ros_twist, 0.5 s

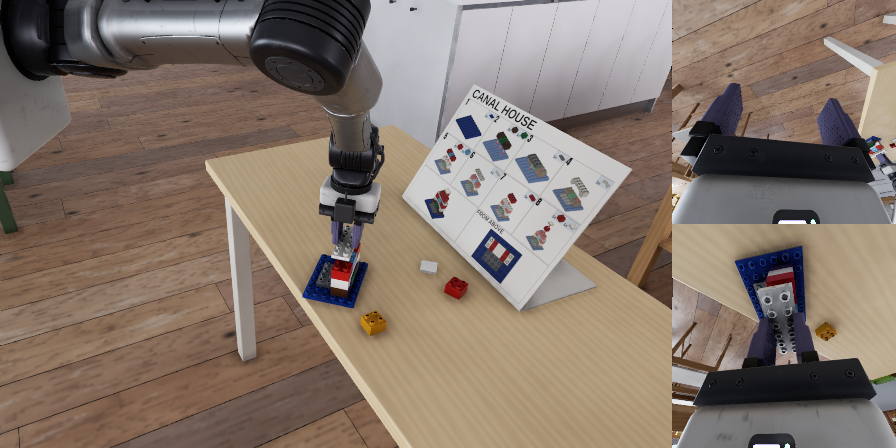R 81 -603 106, 0 0 -100, -19 -98 -1, 24. L 521 177 300, 7 -6 -100, 7 -100 7, 94. Base. Camera -675 -606 640, 83 3 -56, 6 -100 5

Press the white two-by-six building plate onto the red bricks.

right_twist: {linear: {x: -0.010, y: -0.003, z: -0.019}, angular: {x: 0.00, y: 0.00, z: -0.01}}
right_gripper: {position: 0.000}
left_twist: {linear: {x: 0.000, y: 0.000, z: 0.000}, angular: {x: 0.00, y: 0.00, z: 0.00}}
left_gripper: {position: 0.094}
cmd_vel: {linear: {x: 0.000, y: 0.000}, angular: {z: 0.000}}
